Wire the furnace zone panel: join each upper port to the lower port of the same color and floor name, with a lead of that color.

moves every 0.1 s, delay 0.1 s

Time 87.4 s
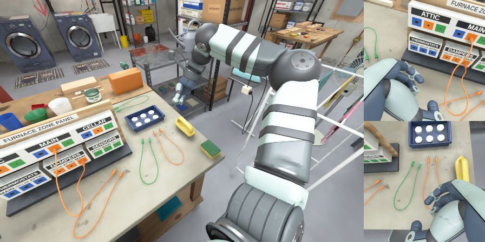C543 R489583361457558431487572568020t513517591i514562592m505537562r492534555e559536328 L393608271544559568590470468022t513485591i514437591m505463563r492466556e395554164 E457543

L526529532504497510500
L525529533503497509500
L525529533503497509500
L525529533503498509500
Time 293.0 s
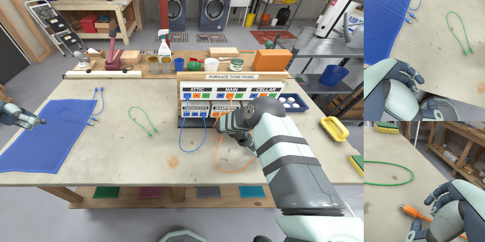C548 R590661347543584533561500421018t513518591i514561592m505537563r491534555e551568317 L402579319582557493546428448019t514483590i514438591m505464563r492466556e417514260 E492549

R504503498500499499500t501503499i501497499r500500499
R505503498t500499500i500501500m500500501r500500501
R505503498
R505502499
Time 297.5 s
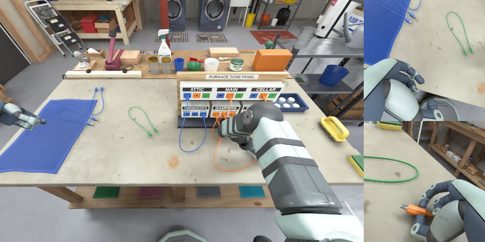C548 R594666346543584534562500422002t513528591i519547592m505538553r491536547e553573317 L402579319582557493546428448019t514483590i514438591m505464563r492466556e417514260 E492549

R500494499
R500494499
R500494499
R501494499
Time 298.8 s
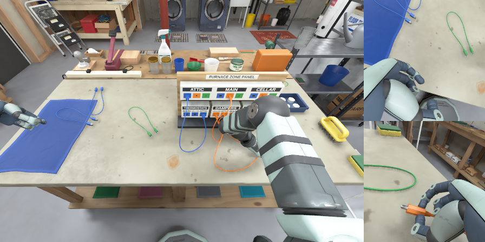C548 R594661346543584534562500422002t513528591i519547592m505538553r491536547e553567317 L402579319582557493546428448019t514483590i514438591m505464563r492466556e417514260 E492549

R501493499
R500487499500500501500
R497480497500499503500
R493475495501498505500
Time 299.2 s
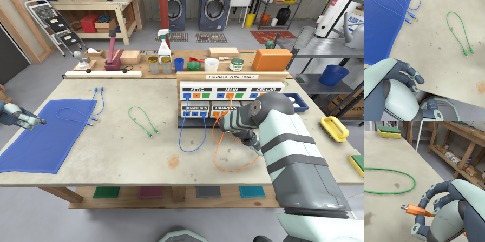C548 R593657346542584534562501422002t513528591i519547592m505538553r491536547e554565317 L402579319582557493546428448019t514483590i514438591m505464563r492466556e417514260 E492549

R487474493502497508500t504511495r500501500
R481476490502496511500
R477480488502494514500
R474484487503493516500
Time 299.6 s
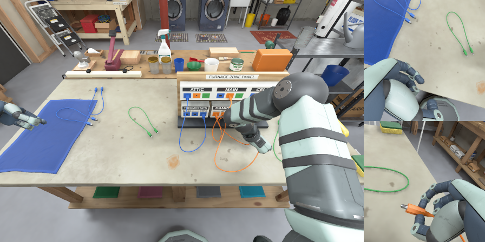C548 R586646343528588538566512426002t513528591i519547592m505538553r491537547e560549313 L402579319582557493546428448019t514483590i514438591m505464563r492466556e417514260 E492549

R473486488503493516500
R473487490503493516500
R472487494503493517500
R472486499502493517500
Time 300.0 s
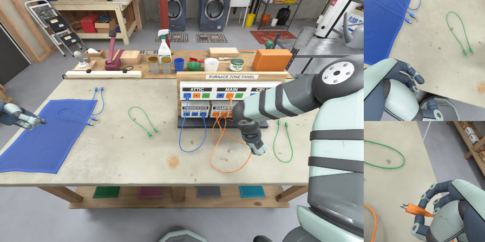C548 R573640339501590544568531434002t514528591i519547592m505538553r491537547e570537305 L402579319582557493546428448019t514483590i514438591m505464563r492466556e417514260 E492549

R471487502502493517500
R470487505503493517500
R471487507503493517500
R470487507503493517500
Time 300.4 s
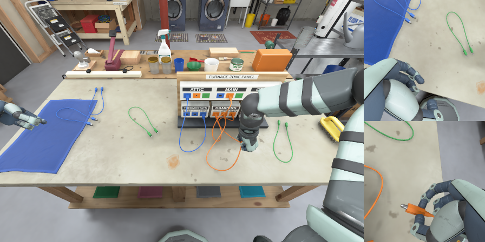C548 R559634340474585546564551443002t514528591i519547592m505538553r491537547e579532298 L402579319582557493546428448019t514483590i514438591m505464563r492466556e417514260 E492549

R470487508503493516500
R470488509503493516500
R470488512503493517500
R469488515503493517500
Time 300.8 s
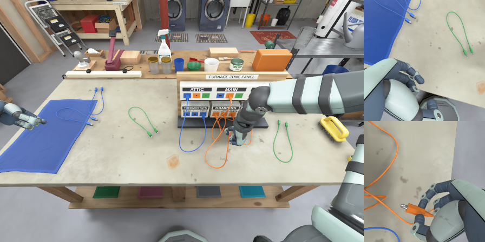C548 R544628345449573545555568452002t514528591i519547592m505538553r491537547e586532295 L402579319582557493546428448019t514483590i514438591m505464563r492466556e417514261 E492549

R468488519503493517500
R468488523503493517500
R467488527504493517500
R467488528504493516500
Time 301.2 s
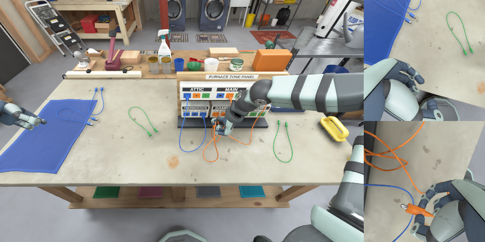C548 R529623354427555541540582460002t514528591i519547592m505538553r491537547e588536297 L402579319582557493546428448019t514483590i514438591m505464563r492466556e417514261 E492549

R471490528503494514500
R476491528502495513500
R483493525502496509500
R489495520502498506500
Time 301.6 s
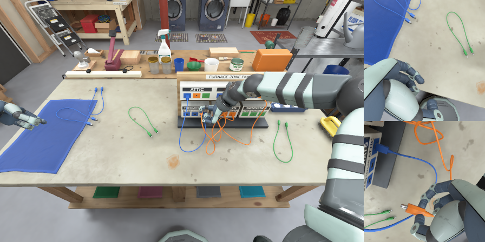C548 R516618366414537535525591466002t514528591i519547592m505538553r491537547e584543303 L402580319582557493546428448019t514483590i514438591m505464563r492466556e417514260 E492549

R495497513
R499499507500500501500
R501499503
hold
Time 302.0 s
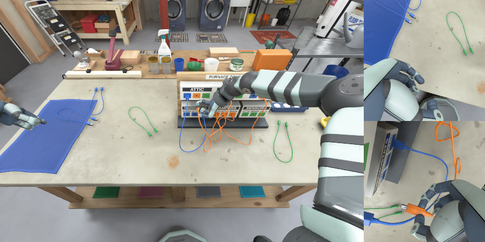C548 R513617372412534534522592467002t514528591i519547592m505538553r491537547e581546306 L402579319582557493546428448019t514483590i514438591m505464563r492466556e417514260 E492549

hold
hold
hold
hold
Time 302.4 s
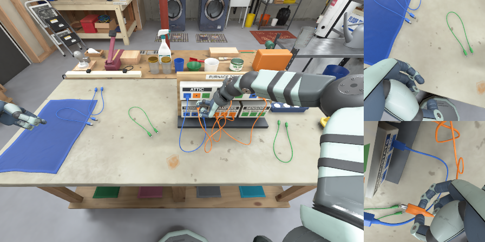C548 R514617372412534535522592467002t514528591i519547592m505538553r491537547e580546306 L402579319582557493546428448019t514483590i514438591m505464563r492466556e417514260 E492549

hold
hold
R500499500500499500500
R499500502501498500500
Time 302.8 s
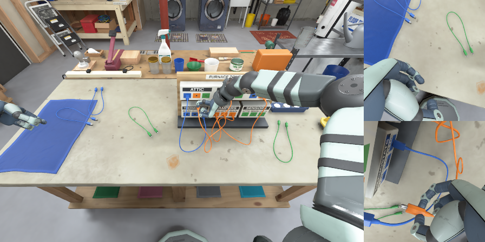C548 R514617372412534534522592467002t514528591i519547592m505538553r491537547e581546306 L402579319582557493546428448019t514483590i514438591m505464563r492466556e417514260 E492549

R499500504501498500500
R500500504500498500500
R500500504500498500500
R500500504
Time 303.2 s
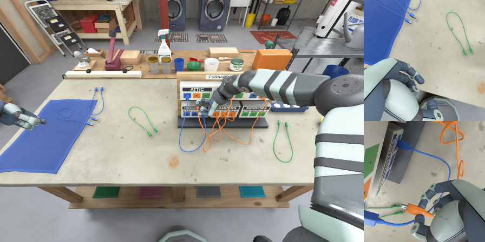C548 R513617374411533532523592468002t514528591i519547592m505538553r491537547e579547307 L402579319582557493546428448019t514483590i514438591m505464563r492466556e417514260 E492549

R500499504
R500499504
R501499504
R501499504
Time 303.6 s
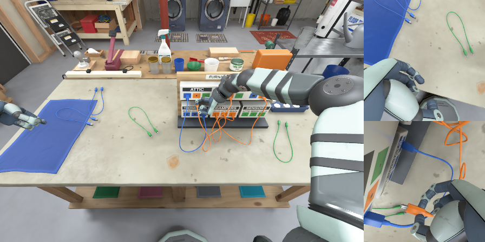C548 R513617377411534531524592469002t514528591i519547592m505538553r491537547e577548308 L402579319582557493546428448019t514483590i514438591m505464563r492466556e417514260 E492549

R501499504
R500499504
R500499504
R500500503t504511494
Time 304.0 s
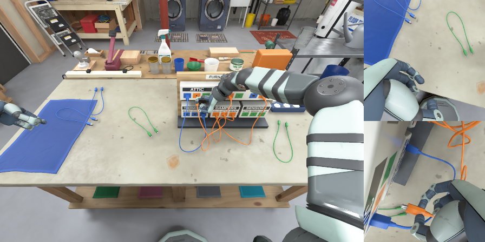C548 R513617379411533531524592469002t514528591i519547592m505538553r491537547e575549309 L402579319582557493546428448019t514483590i514438591m505464563r492466556e417514260 E492549

R500499504
R501499504
R501499504
R500500504
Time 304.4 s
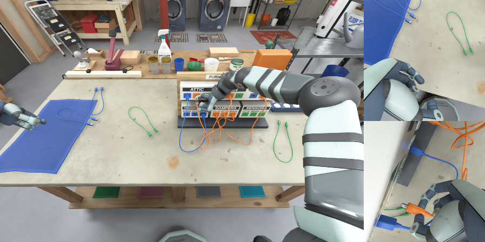C548 R513617381411533531524592469002t514528591i519547592m505538553r491537547e573550310 L402579319582557493546428448019t514483590i514438591m505464563r492466556e417514260 E492549

R500499504
R500499504
R501499504
R501499503
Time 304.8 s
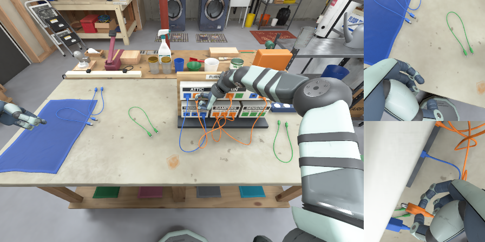C548 R513617384411533531524592469002t514528591i520547592m505538553r491537547e571551311 L402579319582557493546428448019t514483590i514438591m505464563r492466556e417514260 E492549

R501499503
R501500502
R501500502
R500499501
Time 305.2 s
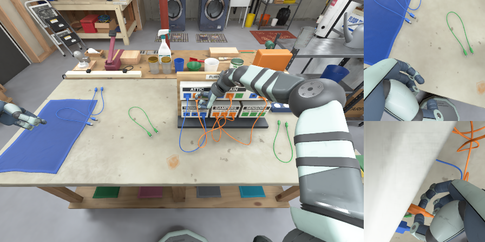C548 R513617385411533531524592469002t514528591i520547592m505538553r491537547e570552312 L402579319582557493546428448019t514483590i514438591m505464563r492466556e417514260 E492549

R500499501
R501499500
R501499501
R501499502
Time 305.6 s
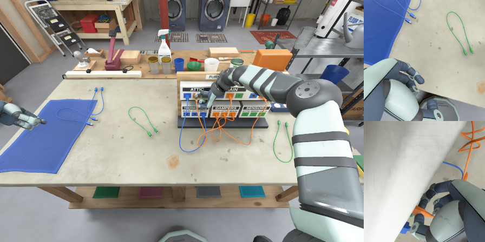C548 R513617386411533531524592469002t514528591i519547592m505538553r491537547e569553312 L402579319582557493546428448019t514483590i514438591m505464563r492466556e417514260 E492549

R501500503
R501500504
R501500499
hold
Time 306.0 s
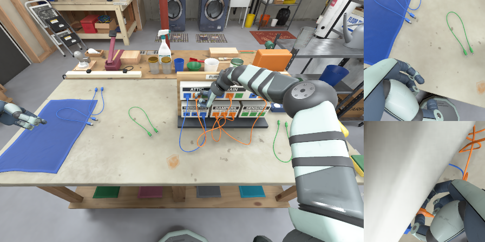C548 R513617388411534531524592469002t514528591i519547592m505538553r491537547e568554314 L402579319582557493546428448019t514483590i514438591m505464563r492466556e417514261 E492549

hold
hold
hold
hold
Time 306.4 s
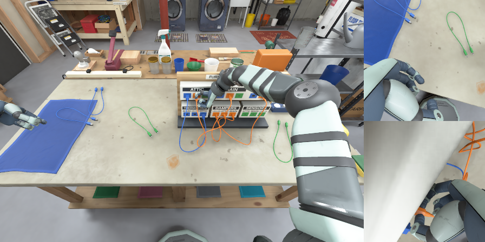C548 R513617387411533531524592469002t514528591i520547592m505538553r491537547e569553313 L402580319582557493546428448019t514483590i514438591m505464563r492466556e417514260 E492549

R500499500502505500500
R500499500503510500500
R501499500503512500500
R501499500503512500500
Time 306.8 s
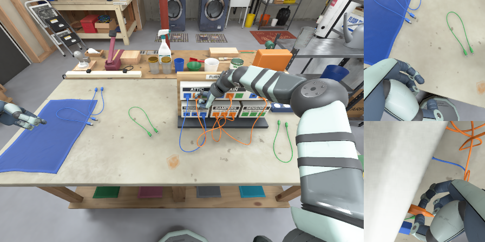C548 R512617387414533540521593469002t514528591i520547592m505538553r491537547e571552312 L402579319582557493546428448019t514483590i514438591m505464563r492466556e417514261 E492549

R502499501503512500500t502511494
R502499501503511501500
R502499500502508501500
R502498500501502500500
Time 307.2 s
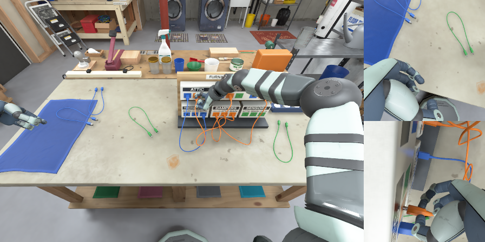C548 R513617388422530555515594470002t512528591i519547592m505538553r491537547e575550310 L402580319582557493546428448019t514483590i514438591m505464563r492466556e417514261 E492549

R502498500499495500500
R502498500498491500500
R502498500499493500500
hold
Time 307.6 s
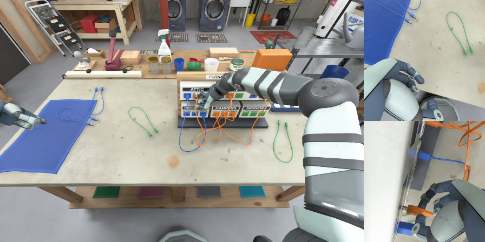C548 R513617388418531548518593469002t512528591i519547592m505538553r491537547e574551311 L402580319582557493546428448019t514483590i514438591m505464563r492466556e417514260 E492549

hold
hold
R501499501500500500500t504513493i499488493
R501498503499498498500t505519488i500483488
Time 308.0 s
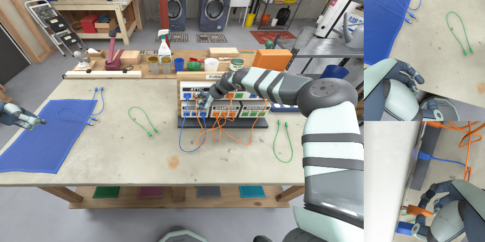C548 R513617388418531547518593469002t512528591i519547592m505538553r491537547e573551311 L402579319582557493546428448019t514483590i514438591m505464563r492466556e417514260 E492549

R502498504497495496500t505521487i501482486
R502499504i504481486
R501499504499499499500
R501499504499500500500
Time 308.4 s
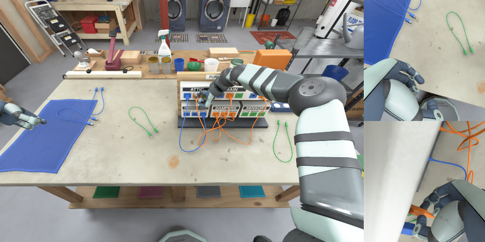C548 R513617389417536542523592468001t511529590i516547592m505538553r491537547e569551313 L402579319582557493546428448019t514483590i514438591m505464563r492466556e417514261 E492549

R502498505499501500500
R501498505499501500500
R501498505
R501498505
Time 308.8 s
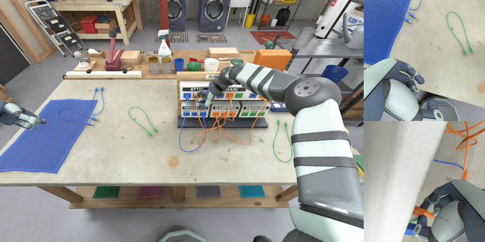C548 R513617390417537542523591465001t510529590i516547592m505538553r491537547e567552313 L402579319582557493546428448019t514483590i514438591m505464563r492466556e417515261 E492549

R501498506500500500500
R500497506
hold
R501497506
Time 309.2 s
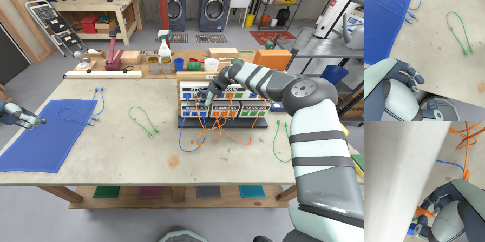C548 R513617390417538542524590464000t510530590i516547592m505538553r491537547e566552314 L402579319582557493546428448019t514483590i514438591m505464563r492466556e417515262 E492549

R502496506
R502497506
R502498507
hold
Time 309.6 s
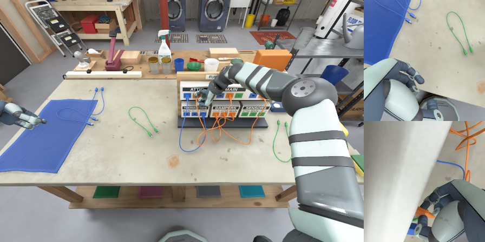C548 R513617390417538541524590464000t509530590i516548592m505538553r491537547e566552314 L402579320582557493546428448019t514483590i514438591m505464563r492466556e417515262 E492549

R502498506
hold
hold
Rt508520488i504480485
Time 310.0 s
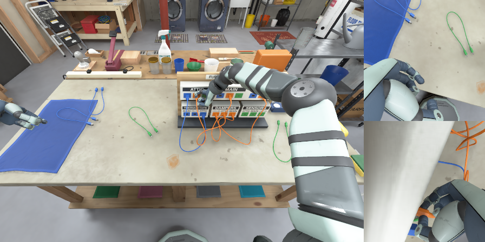C548 R513617390417538541524590464000t509530590i516548592m505538553r491537547e566552314 L402579320582557493546428448019t514483590i514438591m505464563r492466556e417515262 E492549

R501496506500501500500t509521487i505479485
R501496507499501500500i505479484
R500496507499502501500
R498496506500504501500
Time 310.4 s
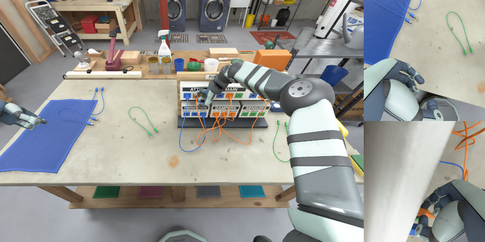C548 R513617391418539541523590462000t509530590i515548592m505538553r491537547e565552314 L402579320582557493546428448019t514483590i514438591m505464563r492466556e417515262 E492549

R498498506503503500500
R499500507506502500500
R501500507506500500500
R503500507504497500500
